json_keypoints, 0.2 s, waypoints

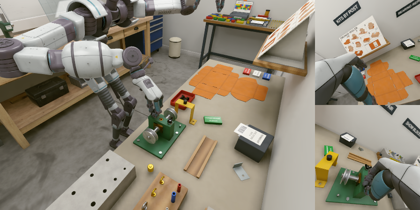R 604 -458 131, 1 0 -100, 89 -46 1, 4, tips 18 45 152, 33 62 152, 9 75 154. L 659 164 462, 0 0 -100, -100 0 0, 119, tips 22 14 152, 30 -130 154, 6 -130 154. Base. Camera 875 -1007 656, -32 71 -63, 91 42 0
{"right": {"points": [602.5, -458.8, 251.2, 593.8, -453.0, 131.1, 614.7, -463.7, 131.3], "thumb": [18.2, 44.6, 152.1], "index": [32.6, 61.9, 152.2], "middle": [9.5, 75.1, 154.1]}, "left": {"points": [658.4, 164.6, 582.4, 589.1, 164.1, 462.3, 728.1, 164.1, 462.5], "thumb": [21.5, 13.6, 151.9], "index": [29.9, -129.6, 153.6], "middle": [5.8, -130.1, 154.5]}, "base": [0.0, 0.0, 0.000]}

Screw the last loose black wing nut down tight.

{"right": {"points": [605.0, -460.1, 251.8, 598.6, -453.2, 131.8, 612.8, -467.4, 131.9], "thumb": [25.9, 78.5, 137.1], "index": [30.1, 53.3, 148.1], "middle": [7.8, 55.6, 144.4]}, "left": {"points": [659.1, 164.4, 581.8, 589.7, 163.9, 461.8, 728.7, 163.8, 461.9]}, "base": [0.0, -0.1, 0.000]}
